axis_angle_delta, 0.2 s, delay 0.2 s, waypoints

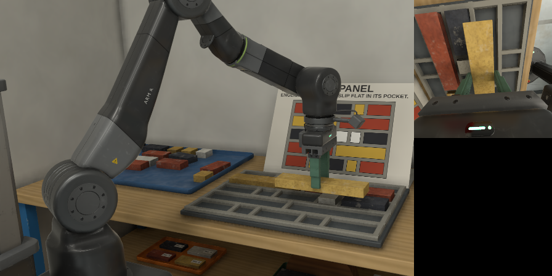R 500 -325 89, 0 0 -100, -100 2 0, 50. Base. Camera -540 -657 440, 83 51 -22, 51 -86 -6

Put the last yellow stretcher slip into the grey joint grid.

position: -1.9 -3.7 -1.9; rotation: -1.00 -0.05 0.03 0.3; gripper: 4.0
base: 0.0 0.0 0.0
